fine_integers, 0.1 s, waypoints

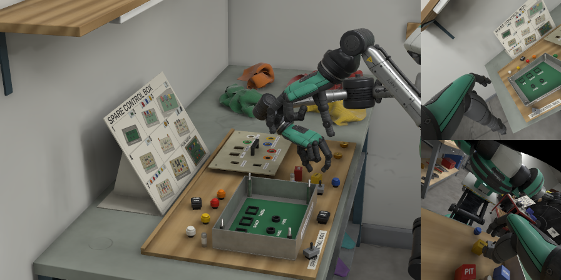R 438 6 72, -29 6 -96, -93 24 29, 31, tips 15 24 124, 24 70 125, 6 70 126, -10 40 66, -21 39 60. L 405 437 356, 0 0 -100, -100 0 0, 96, tips 15 12 123, 23 -106 124, 6 -106 125, -10 -40 66, -21 -39 60. Base. Camera 162 1782 898, 29 -88 -38, -95 -31 -2
43756,596,7218,18010,-23143,-3396,3111,1512,2401,12425,2372,7041,12535,634,6983,12560,-970,4033,6618,-2121,3895,5952,40541,43686,35607,22188,-22205,-40,9600,1510,1230,12299,2322,-10553,12429,589,-10617,12530,-999,-3993,6635,-2125,-3925,5962,0,0,0

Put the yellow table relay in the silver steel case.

43771,418,6446,17957,-23194,-3367,3071,1525,2384,12427,2377,7060,12539,597,6993,12540,-975,3996,6621,-2141,3901,5941,40506,43605,35595,22199,-22217,2,9600,1502,1199,12309,2260,-10565,12424,546,-10619,12530,-1047,-3989,6639,-2052,-3819,6073,8,83,0
